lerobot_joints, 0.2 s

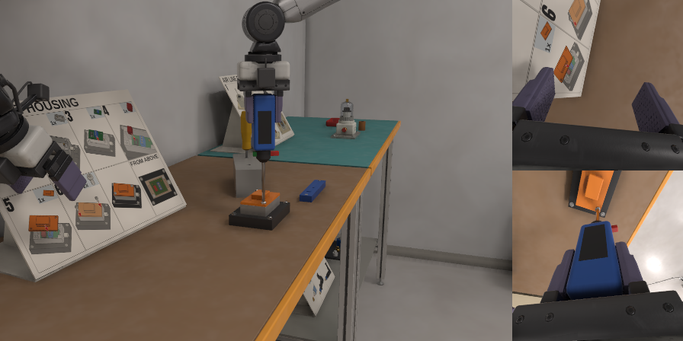R joints 56 57 -115 125 39 -63 -89, 263 -257 226, 1 0 -100, -9 -100 0, 42. L joints -56 -4 -7 118 -155 33 -54, 105 116 157, 51 -35 -79, -57 -82 0, 94. Torso joints 747. Base. Camera -659 -42 347, 95 -21 -24, -21 -98 -1
{"right_j1.pos": 56.5, "right_j2.pos": 57.1, "right_j3.pos": -114.8, "right_j4.pos": 125.5, "right_j5.pos": 38.7, "right_j6.pos": -63.1, "right_j7.pos": -89.0, "right_grip.pos": 45, "left_j1.pos": -56.5, "left_j2.pos": -3.8, "left_j3.pos": -7.2, "left_j4.pos": 118.0, "left_j5.pos": -155.1, "left_j6.pos": 32.7, "left_j7.pos": -53.8, "left_grip.pos": 100, "t1.pos": 746.8, "forward.pos": 0.0, "left.pos": 0.0, "turn_left.pos": 0.0}

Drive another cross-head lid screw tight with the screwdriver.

{"right_j1.pos": 56.7, "right_j2.pos": 57.2, "right_j3.pos": -115.0, "right_j4.pos": 125.7, "right_j5.pos": 38.7, "right_j6.pos": -63.1, "right_j7.pos": -89.9, "right_grip.pos": 32, "left_j1.pos": -56.5, "left_j2.pos": -3.8, "left_j3.pos": -7.2, "left_j4.pos": 118.0, "left_j5.pos": -155.2, "left_j6.pos": 32.7, "left_j7.pos": -53.8, "left_grip.pos": 100, "t1.pos": 746.9, "forward.pos": 0.0, "left.pos": 0.0, "turn_left.pos": 0.0}
